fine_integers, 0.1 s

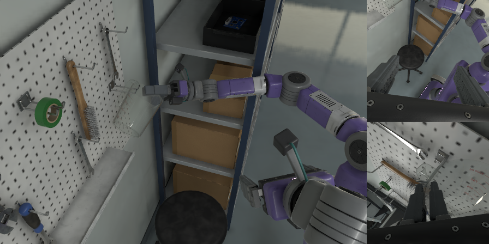R 716 -171 1240, 75 60 27, 57 -37 -74, 12. L 306 203 1435, 30 -69 -65, -87 -48 10, 94. Camera 350 581 1912, 22 -68 -70, -95 -31 0
71610,-17096,123967,-14157,1387,-13434,1221,30641,20265,143546,21552,-12171,9075,9400

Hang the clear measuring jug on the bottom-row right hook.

71889,-16954,123777,-14398,421,-13821,30,30633,20272,143547,21549,-12171,9074,9400
